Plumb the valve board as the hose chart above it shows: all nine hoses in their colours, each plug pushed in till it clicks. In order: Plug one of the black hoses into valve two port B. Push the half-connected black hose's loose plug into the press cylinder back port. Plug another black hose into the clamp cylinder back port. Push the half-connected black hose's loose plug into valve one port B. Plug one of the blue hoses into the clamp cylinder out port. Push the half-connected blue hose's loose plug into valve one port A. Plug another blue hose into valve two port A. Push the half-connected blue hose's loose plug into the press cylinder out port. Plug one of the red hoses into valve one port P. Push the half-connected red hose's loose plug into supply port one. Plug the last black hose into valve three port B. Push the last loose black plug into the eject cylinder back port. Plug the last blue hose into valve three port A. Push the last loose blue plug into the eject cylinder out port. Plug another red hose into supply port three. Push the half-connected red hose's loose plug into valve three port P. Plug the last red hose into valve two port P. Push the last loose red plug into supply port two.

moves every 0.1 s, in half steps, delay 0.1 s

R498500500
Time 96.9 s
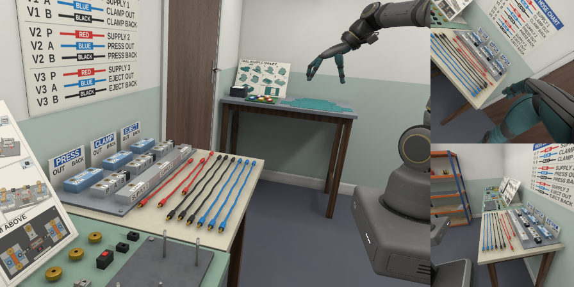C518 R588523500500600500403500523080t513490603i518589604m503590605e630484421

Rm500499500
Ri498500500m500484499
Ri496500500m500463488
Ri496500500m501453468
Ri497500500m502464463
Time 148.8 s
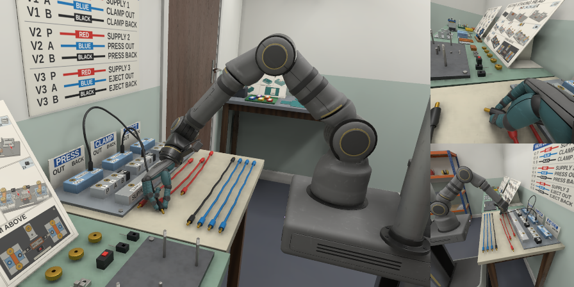C518 R473597422524584452413497451002t513528605i513549606m505536562e536506441

R539480530494482497500t501513495i502487495m500500497
R547492535494480495500
R543508532494480495500m500500497
R536518526494484495500t501510497i502490497
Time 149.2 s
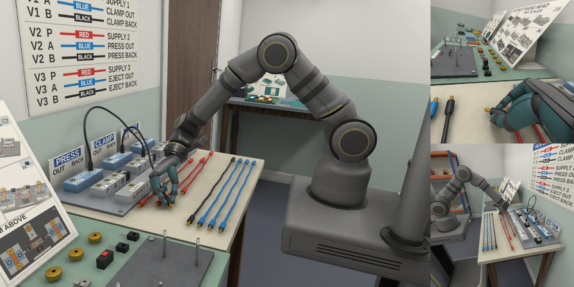C518 R479595425529583452417496444001t513529604i513549605m505537558e537505443

R523518516t500503499i500497499m500500501
R513510509t500499500i500501500
Rt500499500i500501500
Rt500498500i500501499
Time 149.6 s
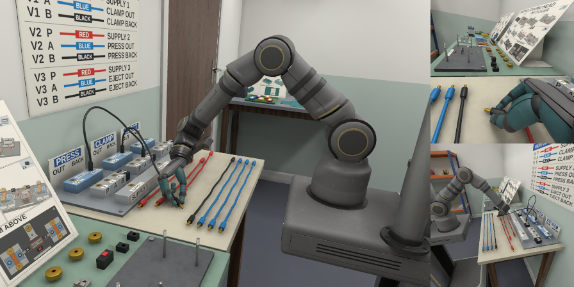C518 R483598428534581452421496439002t513529604i513551605m505537558e536506445

Rt500497500i500502499
Rt500496500
Rt499496500i499502500
Rt499496500i500501500
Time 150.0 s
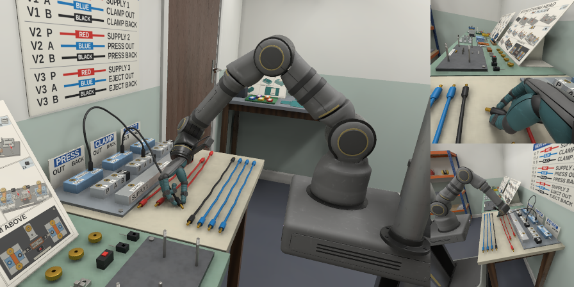C518 R484598429534581452421497439005t513527604i513553605m505537559e536506446

R498494504
R495488508t499497501
R486480517t499499501
R479474526i500501501m500500502
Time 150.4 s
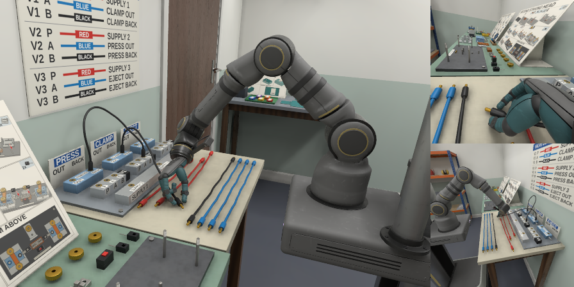C518 R483597429534581452421497439009t513523604i513553605m505537559e536506446

R475470532t500501500
R477472532m500500503
R486480523i499501500
R493490513
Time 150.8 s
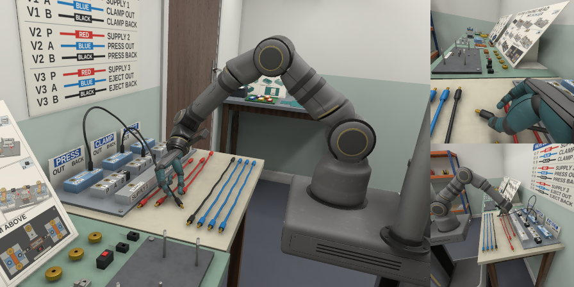C518 R480593433534581452421497439010t512523604i513555606m505537561e536507447

hold
hold
hold
hold
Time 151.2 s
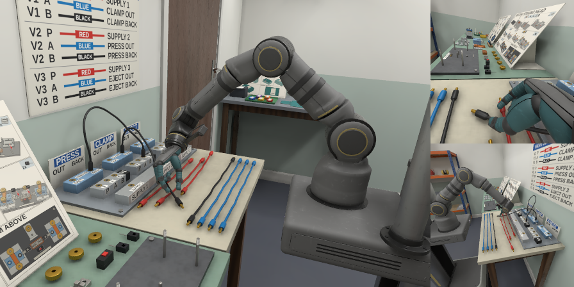C518 R479592435534581452421497439010t512524604i512555605m505537562e536507447

hold
hold
hold
hold
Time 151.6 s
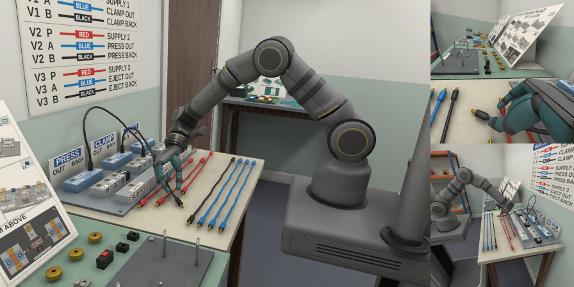C518 R479592435534581452421497439010t512524604i512555605m505537562e536507447

hold
hold
hold
hold
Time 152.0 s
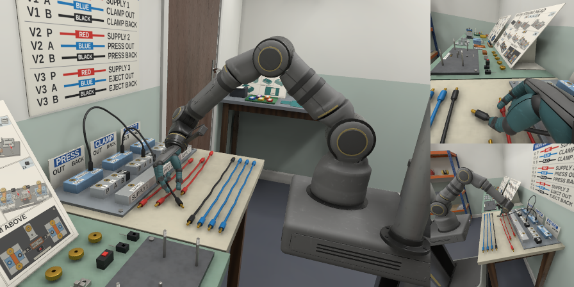C518 R479592435534581452421497439010t512524604i512555605m505537562e536507447

hold
hold
hold
hold
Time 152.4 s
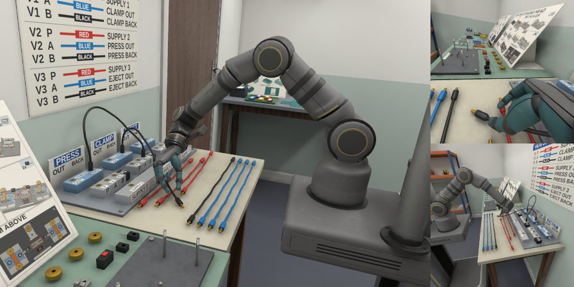C518 R479592435534581452421497439010t512524604i512555605m505537562e536507447

hold
hold
hold
hold
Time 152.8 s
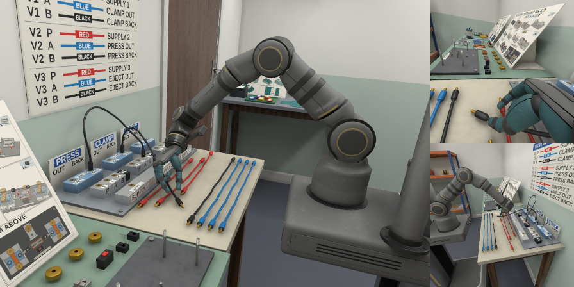C518 R479592435534581452421497439010t512524604i512555605m505537562e536507447

hold
hold
hold
hold
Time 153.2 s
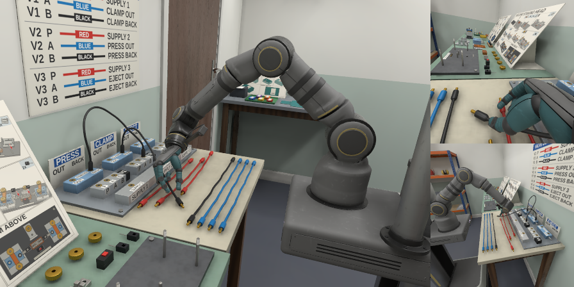C518 R479592435534581452421497439010t512524604i512555605m505537562e536507447

hold
hold
hold
hold
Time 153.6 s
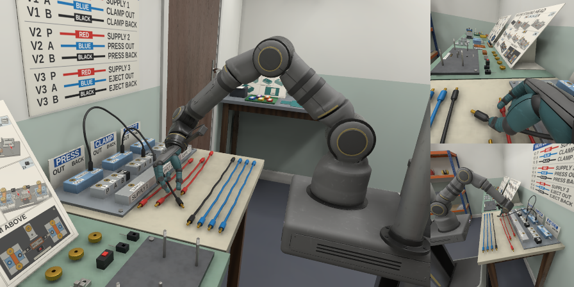C518 R479592435534581452421497439010t512524604i512555605m505537562e536507447

hold
hold
hold
R506510501494510495500
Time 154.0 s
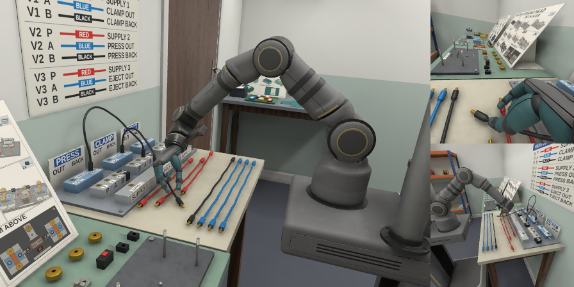C518 R479592435534581452421497439010t512524604i512555605m505537562e536507447

R512522499491518493500
R515528495491518493500e494506501
R513528491t500503500i500497500
R509522491t500505500i500495500
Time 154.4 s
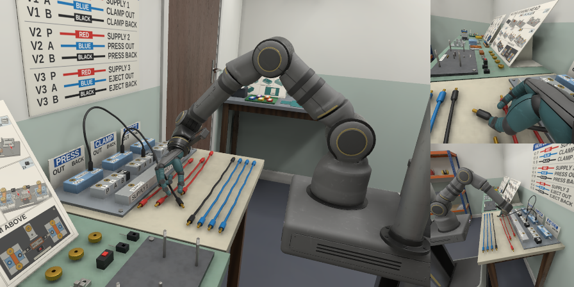C518 R480594434533578447417497444010t512524604i512555605m505537562e536507448

R507516491i501494500
R505510494t500504500i501494500
Rt500504500i501494500
R500504500t500504500i500494500
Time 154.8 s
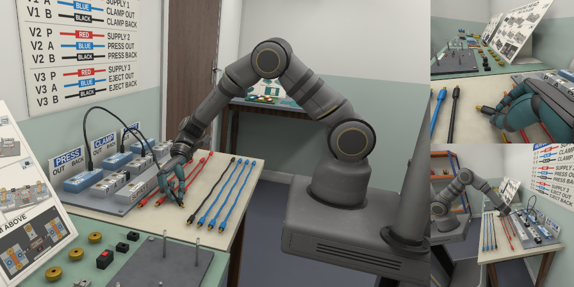C518 R482597433532578446416497446002t513528604i513550606m505537562e535508447

Rt500502499i500496499
Rt501511496i502487495m500500499
R500500500t501519493i503481492m500500497
R500494500t502521492i504479491
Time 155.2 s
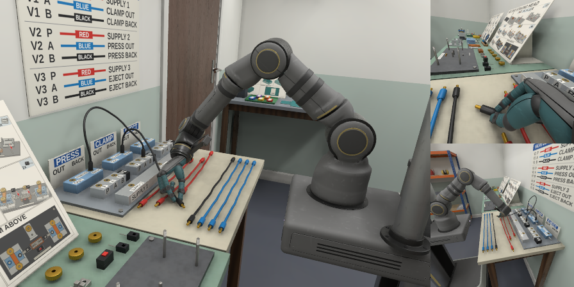C518 R482598433532578446416497446000t513529604i513546606m505537562e535508447

R500482500m500500497
R498450502502500504500t500515495i501485494m500500497
R493420505507498509500t500509498i501492497
R479394510518496520500t500508498m500500497
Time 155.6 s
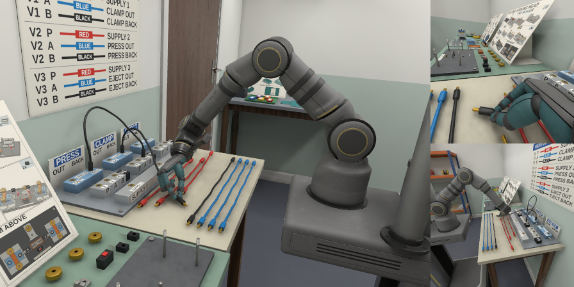C518 R481595433532578446416497446000t513530604i514545606m505537558e536507447

R464388515531492531500
R452404519542492542500
R444428521548490547500
R437452524549490551500
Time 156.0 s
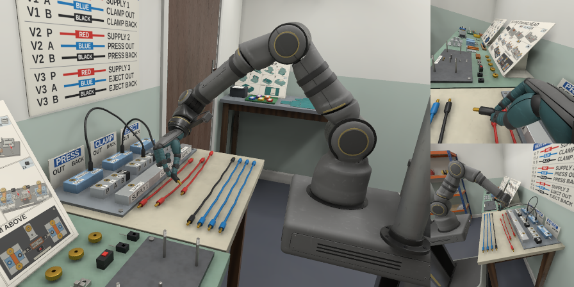C518 R476579435521589459419493442000t513531605i514546606m505537555e545498443

R433468524549490551500
R431482526551490551500
R429490523551490551500m500500501
R427496523551490553500
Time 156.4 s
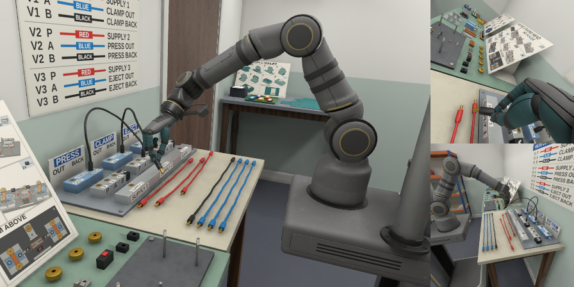C518 R465573440496599486425488435000t513531605i514546606m505537555e549494440

R427500523551490553500
R428502521551490553500m500500501
R430506521551490553500m500500502e488508501
R432504520551490553500
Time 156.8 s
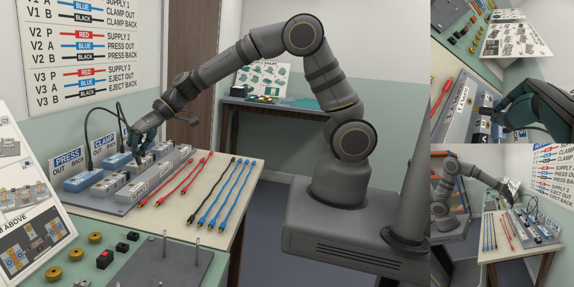C518 R453573444468594512433486427000t513531605i514546606m505537556e549494439

R438508516550490549500
R454518514537494536500e474518479
R473528509524498520500e467522447
Re473518443
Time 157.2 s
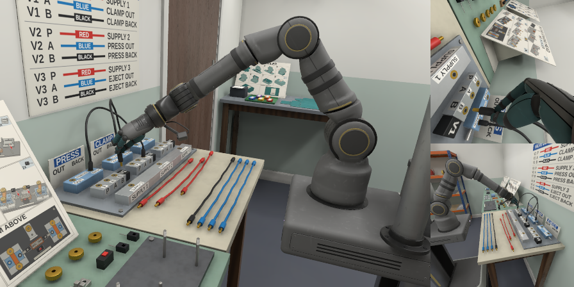C518 R442574447444576532440490420000t513531605i514546606m505537558e546496440

R494510501
hold
Rm500500499
R500500502500500502500m500500498
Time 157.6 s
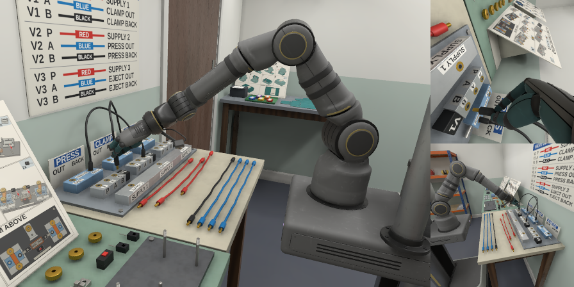C518 R440576448441572536441492420000t513531605i514546606m505537558e543498433

hold
hold
hold
hold
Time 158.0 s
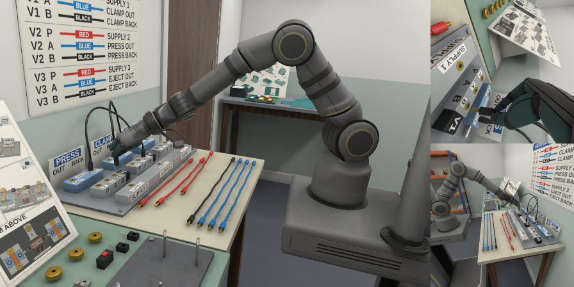C518 R440576448440572536441491420000t513531605i514546606m505537556e542498432

R500510496e492508481
R499518494e485516464
R497520494e483518466
R494516497
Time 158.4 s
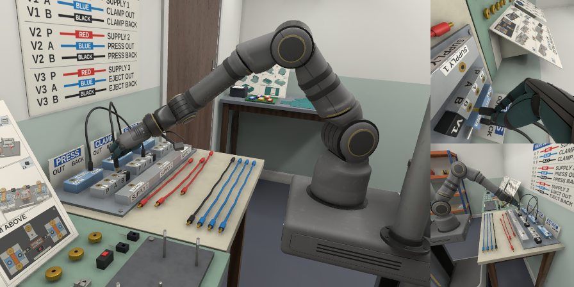C518 R440578447440572536441491420000t513531605i514546606m505537556e542499430

R492512499
R490510501
R490508501
R490508501
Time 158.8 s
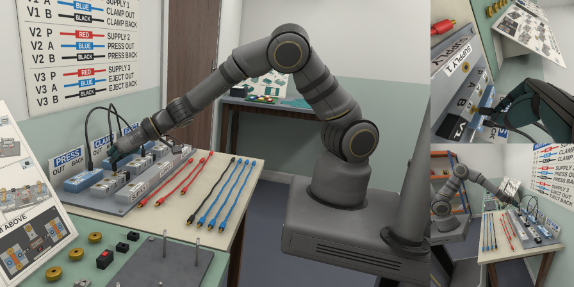C518 R438580447440572536441491420000t513531605i514546606m505537556e539502428

R496508502
R500506502
hold
hold
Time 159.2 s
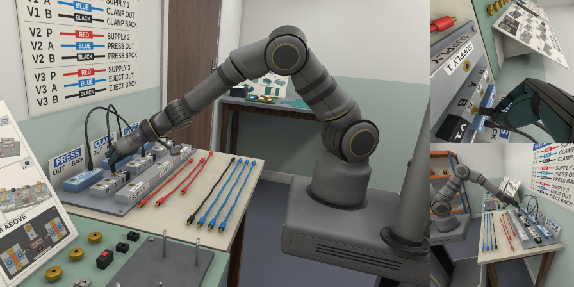C518 R438581447440571536441491420000t513531605i514546606m505537556e538503428

hold
R505508507494500503500e489514473
R509512511487500509500m500500501e482526458
R509516511e480528458
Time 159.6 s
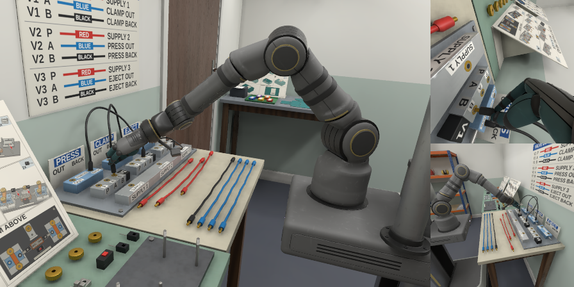C518 R438582447439572535441489420000t512531605i514546606m505537556e538503427

R505518509e485524470
R503520506m500500501e488520481
R504524504e487520485
R504526504t502509497i502489496e487520485
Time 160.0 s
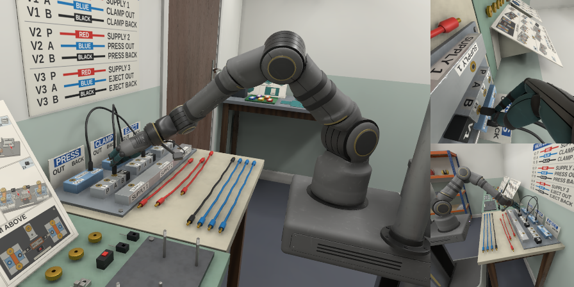C518 R439583448437571532442484420000t511531605i513547606m505537557e536507421

R502528504e487520487
R502526504t504510497i503486495m500500499
Rt504511496i503484494
hold
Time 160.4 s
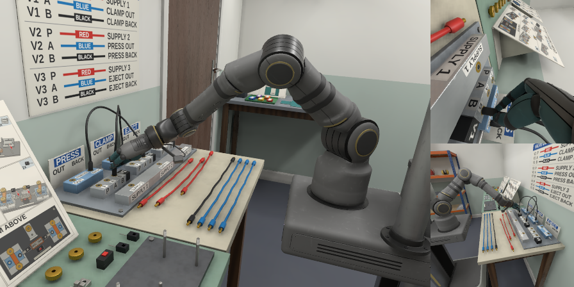C518 R439585448436570532442483420000t510533604i514549607m505537557e534509419

Rt504513496i502482493m500500499
Rt505514495i503480492m500500499
hold
R500512504t505515494i504478491m500501498
R500506504t505516494i504477491e497506494
R500500504t505517493i504476490e499506488
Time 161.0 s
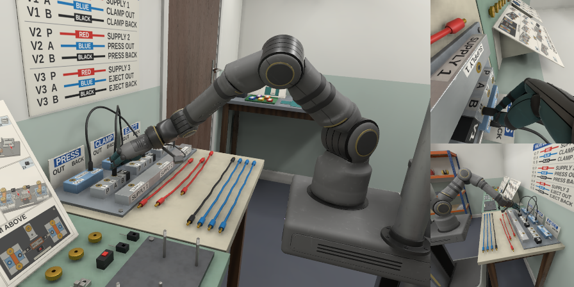C518 R439585448436570532442483420000t509533604i513549606m505537555e534509419

R502496504500500498500e499506486
R501494506e499504488
hold
Rt504516494i503480491
